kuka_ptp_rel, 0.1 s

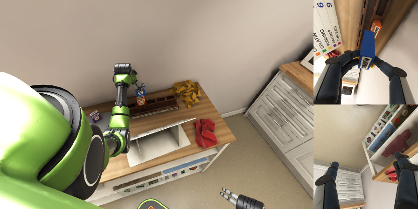R joints -3 -26 118 -32 -80 -77, 369 -240 122, 32 17 -93, -1 98 17, 126, tips 0 -75 146, 12 74 147, -12 74 147. L joints 33 24 87 1 -68 -146, 626 504 268, 31 -25 -92, 54 84 -5, 23, tips 0 20 145, 12 -19 146, -12 -21 147. Torso joints 837. Base. Head 32 52. Camera 96 41 975, 52 33 -79, 53 -85 0

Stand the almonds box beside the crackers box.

L: PTP_REL {A1 -0.99, A2 1.69, A3 -5.06, A4 0.40, A5 3.27, A6 -0.08}
L: GRIP(7.8)
